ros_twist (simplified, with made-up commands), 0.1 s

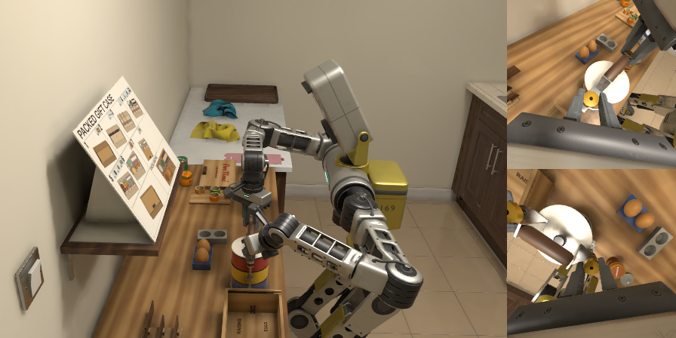R 346 125 177, 0 0 -100, 79 -61 0, 25. L 341 264 181, 37 -59 -72, -84 -53 0, 26. Base. Camera 336 1408 981, 1 -90 -43, -100 -2 3

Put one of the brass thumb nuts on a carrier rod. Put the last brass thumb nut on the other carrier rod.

right_twist: {linear: {x: 0.003, y: -0.003, z: -0.031}, angular: {x: 0.00, y: 0.00, z: 0.00}}
right_gripper: {position: 0.000}
left_twist: {linear: {x: -0.001, y: -0.002, z: -0.033}, angular: {x: 0.00, y: 0.00, z: 0.00}}
left_gripper: {position: 0.000}
cmd_vel: {linear: {x: 0.000, y: 0.000}, angular: {z: 0.00}}
